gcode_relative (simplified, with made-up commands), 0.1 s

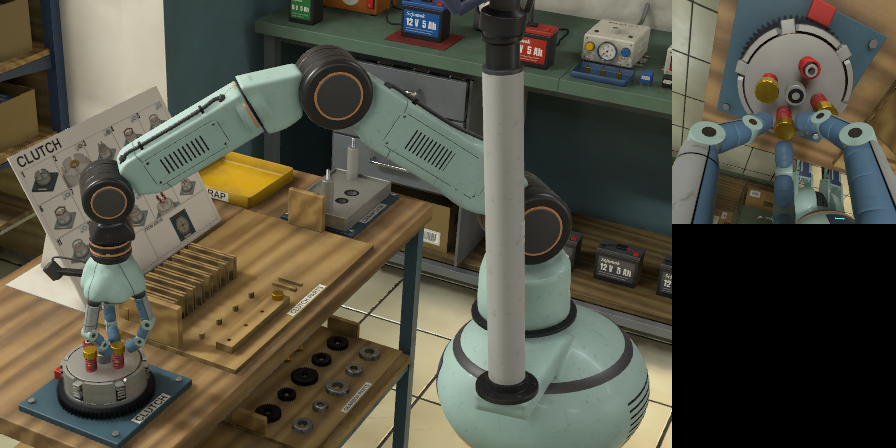R 460 400 115, 0 0 -100, -14 -99 0, 25, tips 0 -20 147, 18 10 147, -18 10 146. Base. Camera -476 1502 1049, 41 -79 -46, -88 -47 3

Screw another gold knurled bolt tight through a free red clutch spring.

G91 G1 X0.0 Y0.0 Z0.0 A0.0 B0.0 C12.9 S25.2
